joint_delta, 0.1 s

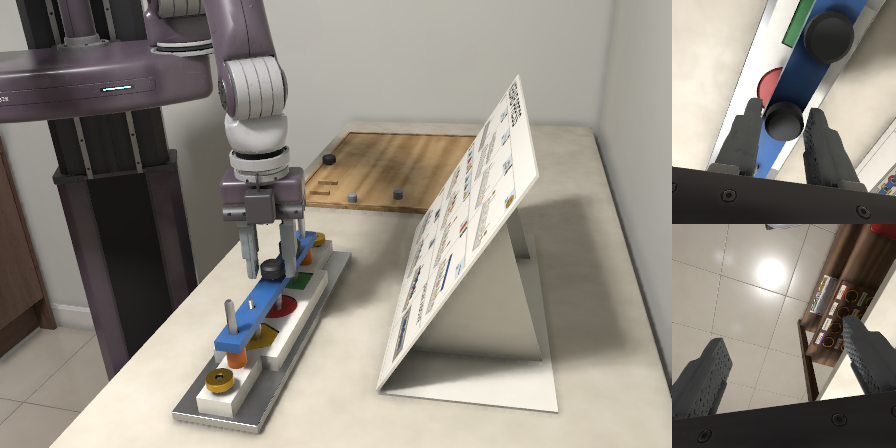R joints -16 -14 39 108 0 46 16, 332 -110 310, 0 0 -100, 0 100 0, 94. L joints 9 42 31 79 1 28 -24, 478 255 93, -1 -1 -100, 24 97 -1, 37. Torso joints 840. Base. Camera 1166 206 465, -89 17 -42, 22 97 -6

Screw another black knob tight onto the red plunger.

L501497502504502494784500 B500500500
